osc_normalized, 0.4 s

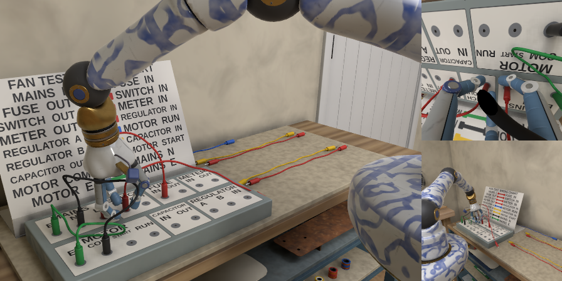R 541 350 80, 10 -22 -97, 52 84 -14, 27, tips 0 -22 147, 19 11 146, -19 11 146. Base. Camera -110 663 461, 73 -60 -34, -63 -77 0

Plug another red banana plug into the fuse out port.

[-0.363, 0.031, 0.184, 0.000, 0.000, 0.000, 0.62, 0.000, 0.000, 0.000, 0.000, 0.000, 0.000, 0.000, 0.000, 0.000, 0.000, 0.000, 0.000]
